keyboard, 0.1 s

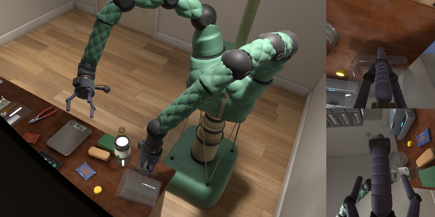R -253 831 760, 11 9 -99, -51 86 2, 102. L 12 1004 592, -13 98 -15, 97 16 18, 16. Camera 1034, 6 72 69, 100 -8 0

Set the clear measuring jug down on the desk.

L> d1 r4 s1 x15
